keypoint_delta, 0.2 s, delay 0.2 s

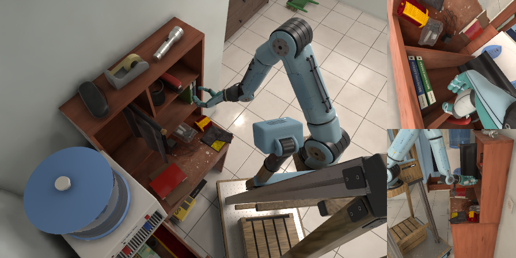R 6 1013 729, -82 0 57, -45 63 -64, 33, tips 15 23 125, 21 71 126, 4 71 125, -12 71 121, -28 74 109. Camera 1357, -2 89 46, 100 2 0

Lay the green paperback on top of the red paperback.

R461500522517498515508504514t500500500i500500500m500500501l500500500
